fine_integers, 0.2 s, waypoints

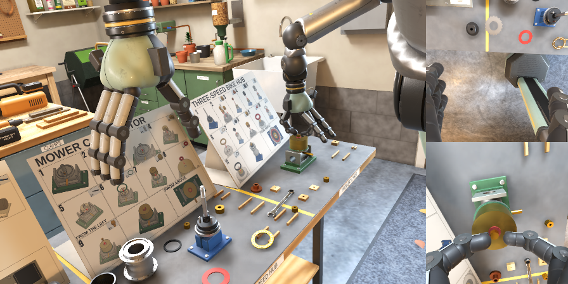R 542 -258 104, -6 -1 -100, -100 5 6, 13, tips 0 -16 129, 23 103 129, 0 15 131, -23 102 130. L 386 398 360, -1 0 -100, 0 -100 0, 126, tips 0 76 145, 23 -74 147, 0 -74 147, -23 -74 147. Base. Camera 23 641 535, 66 -65 -39, -73 -68 -11
54236,-25791,10377,21355,-22403,-534,1311,0,-1596,12853,2303,10265,12913,0,1486,13053,-2303,10170,12968,38606,39786,36020,-31370,42,124,12610,0,7575,14486,2303,-7408,14653,0,-7408,14653,-2303,-7408,14653,0,0,0

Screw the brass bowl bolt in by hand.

54290,-25862,10361,26145,-16435,-354,1276,0,-1624,12861,2303,10214,12941,0,1462,13038,-2303,10251,12886,38585,39772,36025,-31368,43,120,12610,0,7575,14486,2303,-7408,14653,0,-7408,14653,-2303,-7408,14653,-3,-2,-1
